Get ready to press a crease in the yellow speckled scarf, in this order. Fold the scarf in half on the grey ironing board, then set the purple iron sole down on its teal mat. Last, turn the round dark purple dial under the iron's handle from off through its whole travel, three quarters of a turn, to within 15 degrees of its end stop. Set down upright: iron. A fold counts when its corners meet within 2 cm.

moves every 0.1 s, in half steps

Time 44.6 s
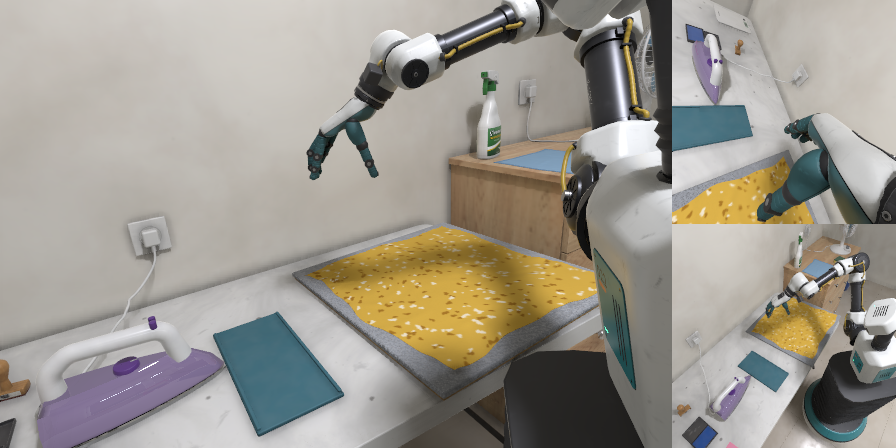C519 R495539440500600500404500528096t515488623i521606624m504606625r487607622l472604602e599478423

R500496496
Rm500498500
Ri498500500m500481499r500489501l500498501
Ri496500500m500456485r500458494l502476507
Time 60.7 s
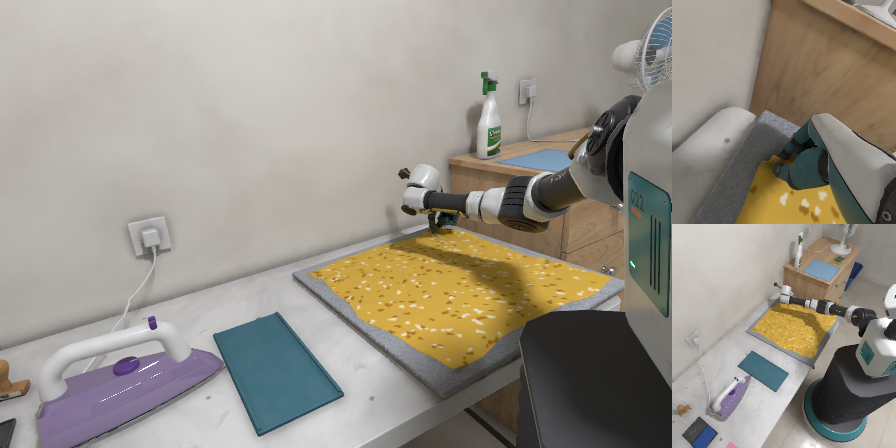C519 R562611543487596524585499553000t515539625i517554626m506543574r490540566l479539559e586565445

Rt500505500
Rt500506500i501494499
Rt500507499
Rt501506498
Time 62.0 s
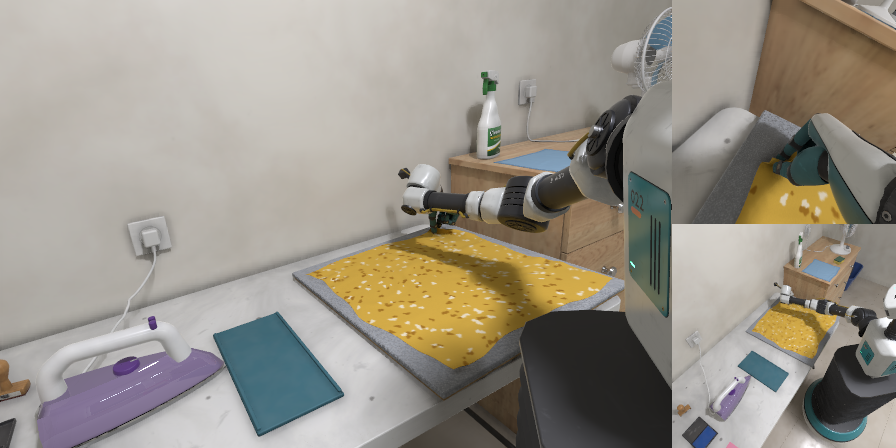C519 R562611543487596524585499553000t515540625i516553626m506544567r490540559l479540554e586565445

Rm500500497r500501498l500501498
R500488496
R500472498502498498500m500501498r499501499l500501499
R498454500504496496500l500501499
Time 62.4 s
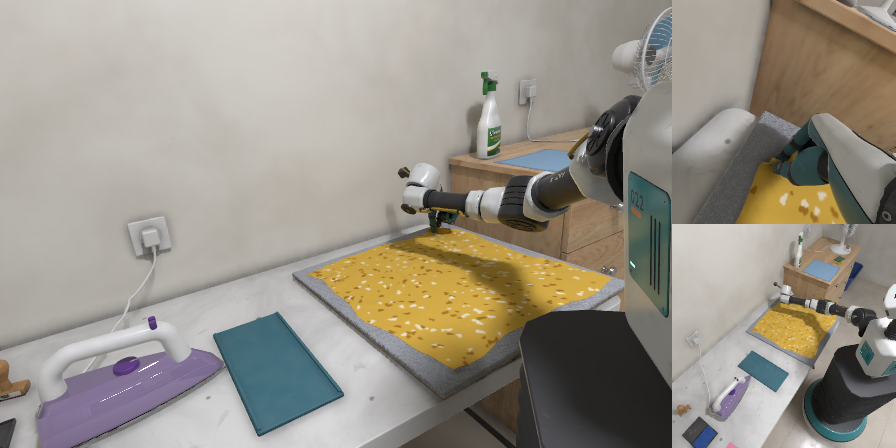C519 R562609543487596524585498553000t515540625i516553626m506544564r490541557l478541552e586564445

R498446502506494497500m500501499r499501499
R496444502506494497500r500501499
R498446502
R498454500504496498500
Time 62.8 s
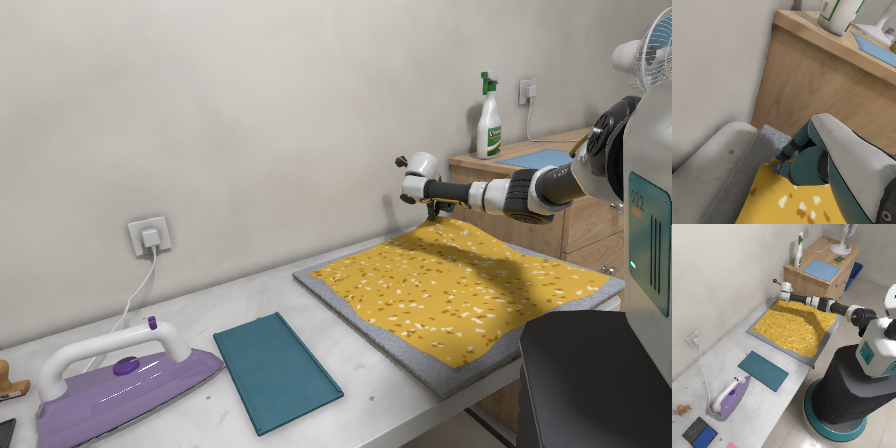C519 R561601544488596527583495556000t515540625i516553626m506545563r490542556l478542551e589561447

R500470500502498498500r500501500
hold
hold
hold
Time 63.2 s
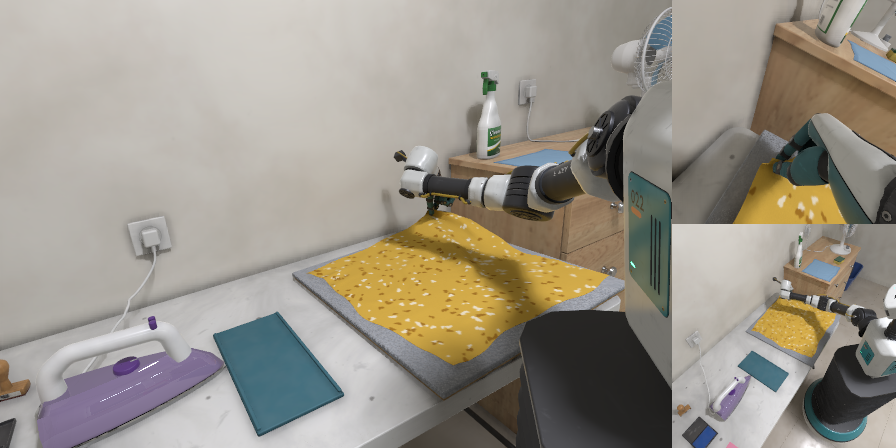C519 R560597544489596528582493556000t515540625i516553626m506545563r490543556l478542551e589560447

hold
hold
R498482482503500494500
R493466469505500488500
R486450452510500483500
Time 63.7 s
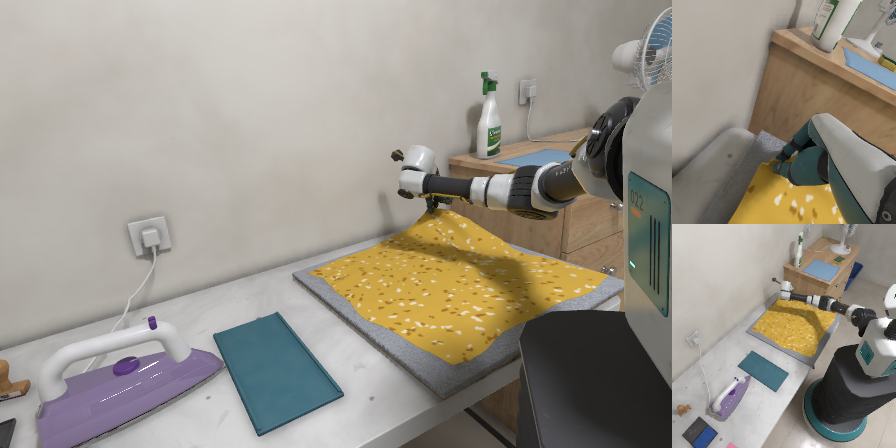C519 R559593541494595530582488556000t515540625i516553626m506545563r490543556l478542551e591560447

R483442442514500481500
R476436431518498478500
R471436427522494476500
R461442424526488480500
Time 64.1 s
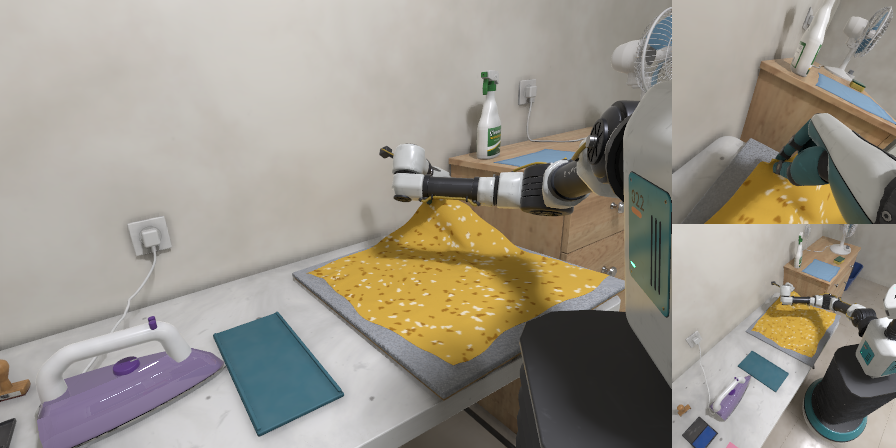C519 R555582529506590542577469555000t515540625i516552626m506545563r490543556l478542551e597559447

R455448423529482487500
R449454425529480495500
R445460426526480502500
R439466428521480512500
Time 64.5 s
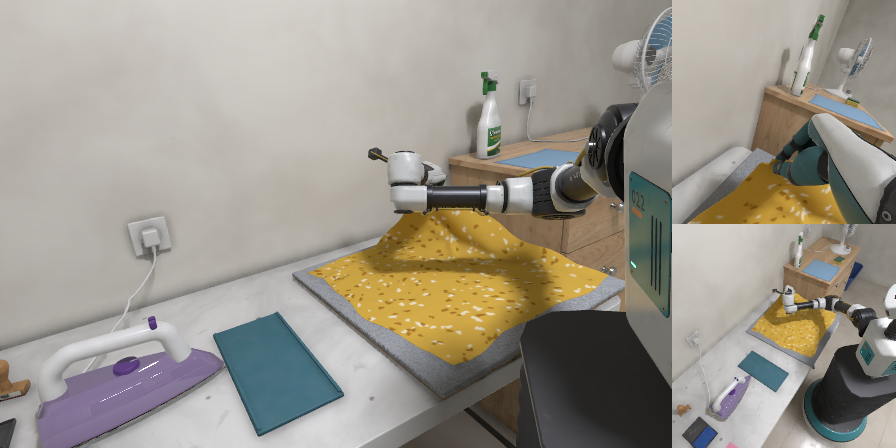C519 R545574516502581559569457558000t514540625i516552626m506545563r490543556l478542551e601561446

R436470432516480520500
R434476435510480525500
R430482439503480530500
R427490443495480532500
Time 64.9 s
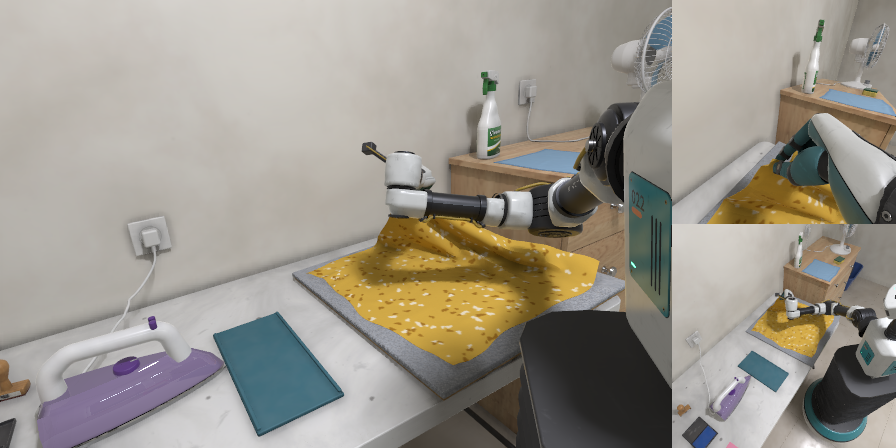C519 R531570504480576562568466564000t514540625i516552626m506545563r490543556l478542551e598568442

R425496447489480533500
R422504454483480533500
R419514464479482530500
R420526476474484524500
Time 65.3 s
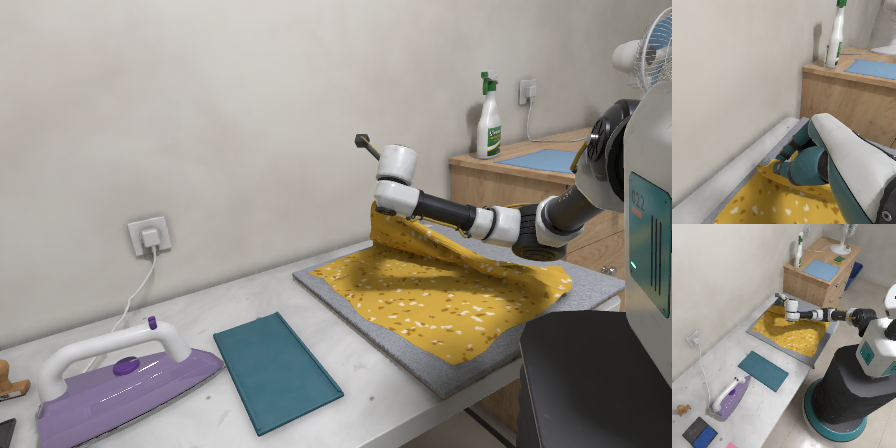C519 R515572495458577549564488575000t514540625i516552626m506545563r490543556l478542551e589577437

R421536484472486519500
R429540489473488513500
R434540492475490510500
R444534493479492506500
